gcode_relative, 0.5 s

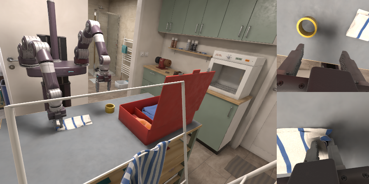R 520 -109 853, 0 1 -100, 0 -100 -1, 23. L 468 213 1040, -1 0 -100, 1 -100 0, 80. Base. Camera 1373 -227 1462, -70 61 -38, 61 78 13

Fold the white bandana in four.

T1 G91 G1 X0.1 Y4.7 Z0.0 A0.1 B0.2 C0.0 S12.7
